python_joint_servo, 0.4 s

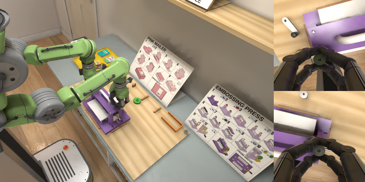R joints 0 -35 86 51 135 127 -149, 444 -195 168, 0 0 -100, 25 -97 0, 0, tips 19 -7 146, 18 5 146, -18 5 146, -18 -6 146. L joints -33 -32 85 50 46 -128 154, 391 -5 169, 0 0 -100, -26 -97 0, 0, tips 19 5 146, 18 -6 146, -18 -5 146, -18 6 146. Torso joints 823. Base. Camera 117 -642 895, 47 48 -74, 77 -63 9
right.servo_j([-0.005, -0.612, 1.501, 0.886, 2.357, 2.217, -2.608])
right.gripper.move(0.000)
right.move_thumb(0.019, -0.007, 0.146)
right.move_index(0.018, 0.005, 0.146)
right.move_middle(-0.018, 0.005, 0.146)
right.move_ring(-0.018, -0.006, 0.146)
left.servo_j([-0.579, -0.567, 1.475, 0.871, 0.795, -2.232, 2.682])
left.gripper.move(0.000)
left.move_thumb(0.019, 0.005, 0.146)
left.move_index(0.018, -0.006, 0.146)
left.move_middle(-0.018, -0.005, 0.146)
left.move_ring(-0.018, 0.006, 0.146)
torso.move(0.823)
base.move(0.000, 0.000, 0.000)

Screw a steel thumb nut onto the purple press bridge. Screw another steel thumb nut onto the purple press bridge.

right.servo_j([0.012, -0.606, 1.466, 0.895, 2.400, 2.183, -2.601])
right.move_thumb(0.019, 0.002, 0.142)
right.move_index(0.018, -0.008, 0.140)
right.move_middle(-0.018, -0.007, 0.140)
right.move_ring(-0.018, 0.007, 0.140)
left.servo_j([-0.581, -0.569, 1.445, 0.885, 0.767, -2.191, 2.658])
left.move_thumb(0.019, -0.002, 0.142)
left.move_index(0.018, 0.006, 0.140)
left.move_middle(-0.018, 0.007, 0.140)
left.move_ring(-0.018, -0.006, 0.140)
